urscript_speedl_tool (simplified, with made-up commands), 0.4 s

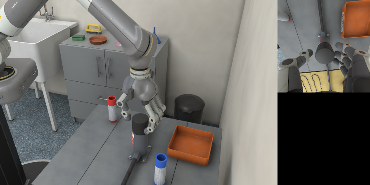R 3 539 702, 0 100 0, 88 0 -48, 71, tips 0 -48 176, 30 45 178, 0 46 178, -30 45 178. Camera 696, 0 52 85, 100 0 0

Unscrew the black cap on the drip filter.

speedl(in_tool([0.006, 0.003, 0.000, 0.00, 0.00, 2.08]), a=5)
rq_move(137)
set_thumb([0.000, 0.000, 0.000])
set_index([0.000, 0.000, 0.000])
set_middle([0.000, 0.000, 0.000])
set_ring([0.000, 0.000, 0.000])
